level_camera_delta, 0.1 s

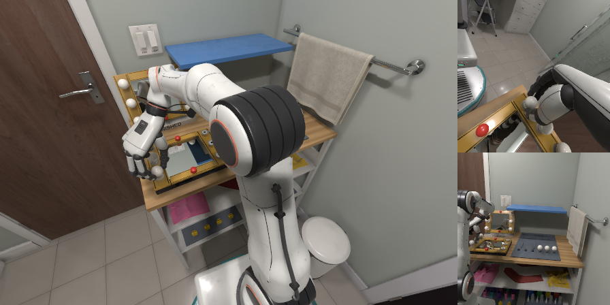R -249 495 413, -1 100 0, -59 0 -81, 32, tips 22 38 177, 34 91 179, 9 91 178, -14 57 94, -30 56 84. Base. Head -20 45. Camera 584, 0 71 71, 100 0 0

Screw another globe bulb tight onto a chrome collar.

R500501500500525499484t501511497i499493498m500496498r500501497l500500498 B500500500 E500500
